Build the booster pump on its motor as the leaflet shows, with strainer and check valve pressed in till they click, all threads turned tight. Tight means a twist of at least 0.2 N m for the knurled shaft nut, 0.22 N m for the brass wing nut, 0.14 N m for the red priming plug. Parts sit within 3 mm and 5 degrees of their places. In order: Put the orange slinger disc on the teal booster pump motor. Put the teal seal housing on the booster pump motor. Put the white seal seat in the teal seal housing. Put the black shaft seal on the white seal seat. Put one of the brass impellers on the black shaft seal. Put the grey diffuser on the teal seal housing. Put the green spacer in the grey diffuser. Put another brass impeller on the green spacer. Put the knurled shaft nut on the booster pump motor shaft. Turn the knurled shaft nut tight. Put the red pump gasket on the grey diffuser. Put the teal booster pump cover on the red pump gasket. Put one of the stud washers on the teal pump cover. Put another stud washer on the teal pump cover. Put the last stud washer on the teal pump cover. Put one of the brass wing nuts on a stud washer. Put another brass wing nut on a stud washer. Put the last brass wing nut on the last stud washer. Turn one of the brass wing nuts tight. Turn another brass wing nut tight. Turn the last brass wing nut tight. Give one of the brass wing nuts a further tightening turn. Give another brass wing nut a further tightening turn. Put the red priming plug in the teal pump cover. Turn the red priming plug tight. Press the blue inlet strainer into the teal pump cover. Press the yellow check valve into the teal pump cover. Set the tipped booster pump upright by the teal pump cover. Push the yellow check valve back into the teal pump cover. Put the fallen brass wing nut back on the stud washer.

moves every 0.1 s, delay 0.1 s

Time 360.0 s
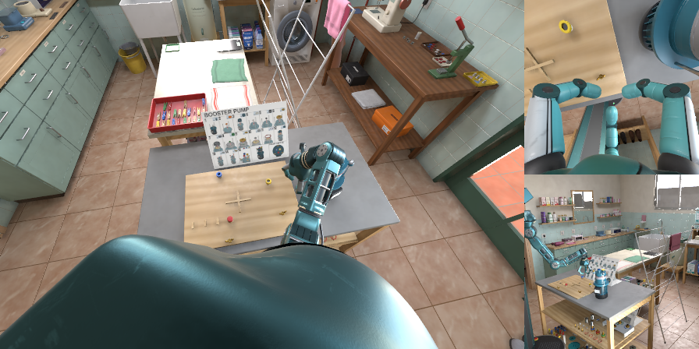C557 R532676348500600500583500444034t500474636i522513636m478513636e522638280 E534557

R487548485500483500500
R488549485500483500500
R489547485500483500500
R489546485500483500500
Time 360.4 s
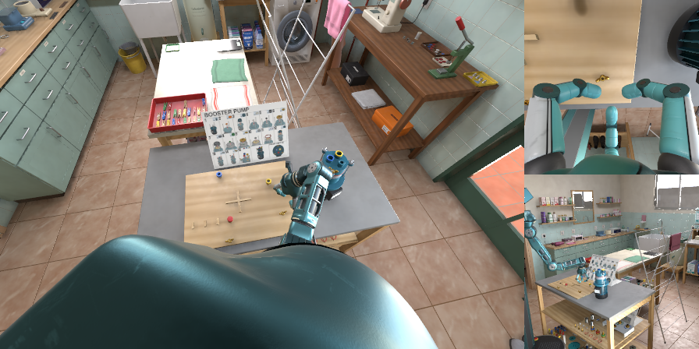C557 R526697341500600500594500467034t500474636i522513636m478513636e519641274 E534557

R490539488501486500500
R492529491501490500500
R496517494500493500500
R499507497
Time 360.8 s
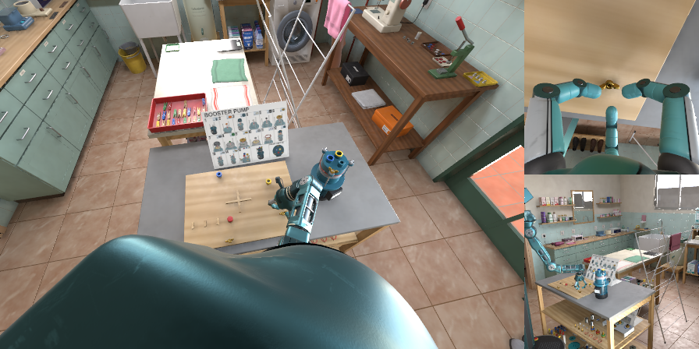C557 R522714336500600500599500487034t500474636i522513636m478513636e517641273 E534557

R500501500
hold
hold
hold
R500510500500501500500
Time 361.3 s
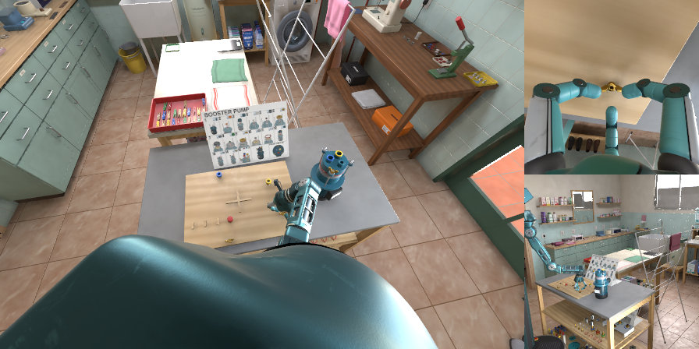C557 R522716335500600500599500490034t500474636i522513636m478513636e517641274 E534557

R500520500
R500520500500501500500
R500515501
R500508500
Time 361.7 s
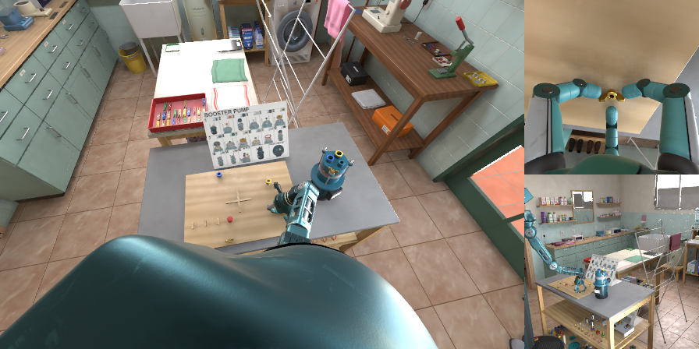C557 R522722335500600500599500489034t500474636i522513636m478513636e518640276 E534557

hold
hold
Rt500506500i496498500m504498500
hold
